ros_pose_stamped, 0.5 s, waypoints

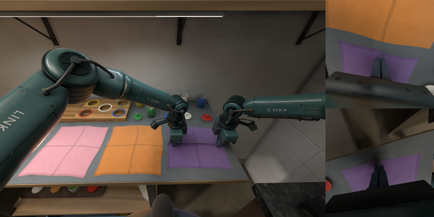R 461 -249 13, -1 -1 -100, -100 3 0, 2. L 466 -51 13, 0 -1 -100, 100 -2 0, 2. Base. Head 0 38. Camera 114 0 482, 79 0 -61, 0 -100 0
right_pose: {position: {x: 0.4605, y: -0.2486, z: 0.0132}, orientation: {x: 0.697, y: -0.717, z: 0.001, w: 0.005}}
right_gripper: {position: 0.0020}
left_pose: {position: {x: 0.4658, y: -0.0515, z: 0.0132}, orientation: {x: 0.714, y: 0.700, z: -0.003, w: 0.003}}
left_gripper: {position: 0.0019}
base: {forward: 0.0000, left: 0.0000, turn_left: 0.000}
head: {pan: -0.001, tilt: 0.662}

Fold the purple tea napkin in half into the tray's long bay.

right_pose: {position: {x: 0.4598, y: -0.2495, z: 0.0092}, orientation: {x: 0.698, y: -0.716, z: 0.000, w: 0.008}}
right_gripper: {position: 0.0000}
left_pose: {position: {x: 0.4659, y: -0.0494, z: 0.0083}, orientation: {x: 0.714, y: 0.700, z: -0.004, w: 0.001}}
left_gripper: {position: 0.0000}
base: {forward: 0.0001, left: 0.0000, turn_left: 0.000}
